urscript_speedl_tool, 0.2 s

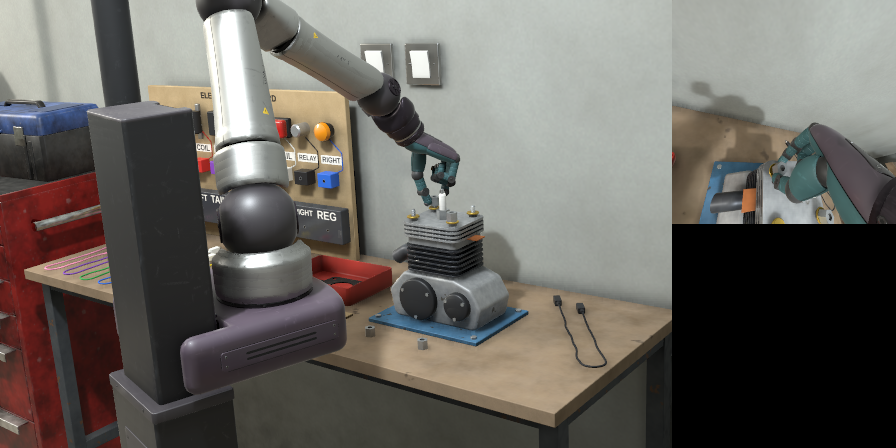R 155 430 1726, -2 100 1, 93 1 37, 5, tips 15 32 124, 16 59 125, 7 45 63, -10 43 56, -22 42 51. Base. Camera 1451, -2 26 97, 100 7 0

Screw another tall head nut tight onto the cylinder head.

speedl(in_tool([-0.003, 0.000, -0.002, -0.01, 0.00, 1.97]), a=5)
rq_move(255)
set_thumb([0.000, 0.000, 0.000])
set_index([0.000, 0.000, 0.000])
set_middle([0.000, 0.000, 0.000])
set_ring([0.000, 0.000, 0.000])
set_little([0.000, 0.000, 0.000])
set_base([0.000, 0.000, 0.00])
